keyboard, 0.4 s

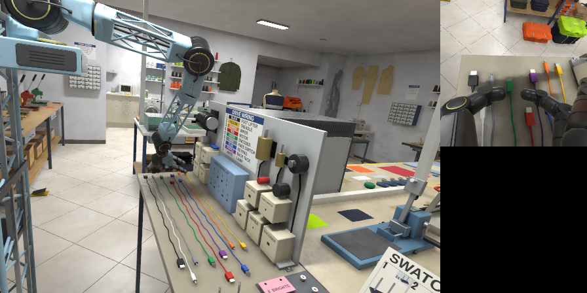R -273 512 1356, -7 78 62, 95 -14 29, 25, tips 0 -26 158, 30 125 157, 0 23 160, -30 125 157. Base. Camera 565, 3 24 97, 99 -11 0

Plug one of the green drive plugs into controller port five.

> a1 f7 w2
